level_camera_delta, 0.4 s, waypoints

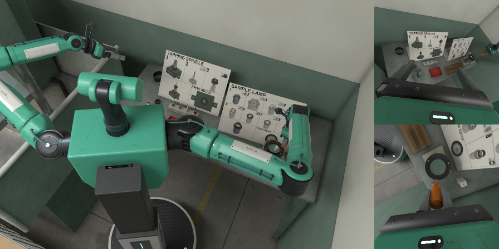R 467 1202 778, 1 100 -1, 64 0 77, 25. L -334 937 1098, 76 58 31, 53 -27 -80, 110. Base. Camera 2283, -1 81 59, 100 1 0

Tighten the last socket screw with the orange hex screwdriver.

R502500500501602499475 L500500500500500500500 B500500500
